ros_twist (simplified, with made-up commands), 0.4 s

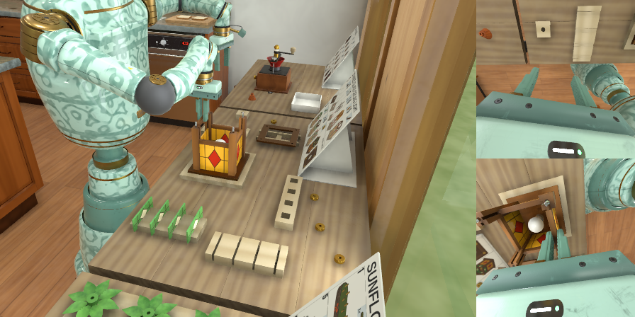R 360 16 984, -1 -1 -100, -100 0 1, 9. L 305 401 1041, 2 1 -100, -24 -97 -1, 64. Base. Camera 736 -993 1468, -21 83 -51, 97 26 3

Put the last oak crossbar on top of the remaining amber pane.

right_twist: {linear: {x: -0.002, y: 0.006, z: -0.006}, angular: {x: 0.00, y: 0.00, z: 0.00}}
right_gripper: {position: 0.000}
left_twist: {linear: {x: 0.000, y: 0.000, z: 0.000}, angular: {x: 0.00, y: 0.00, z: 0.00}}
left_gripper: {position: 0.064}
cmd_vel: {linear: {x: 0.000, y: 0.000}, angular: {z: 0.000}}
